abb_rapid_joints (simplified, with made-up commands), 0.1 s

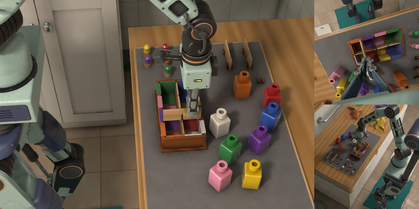R joints 28 32 23 112 -19 39 6, 476 -77 110, 1 0 -100, 0 100 0, 3. Torso joints 417. Base. Camera 333 -857 1037, 5 65 -76, 100 -8 0
MoveAbsJ [28.2,32.0,22.7,112.3,-19.0,38.9,6.1], v10, fine, tool0;
g_MoveTo 2.6;
Set_torso [416.7];
Set_base [0.0,0.0,0.0];

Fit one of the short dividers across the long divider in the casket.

MoveAbsJ [28.1,31.7,22.6,112.9,-19.2,37.8,6.4], v30, fine, tool0;
g_MoveTo 0.0;
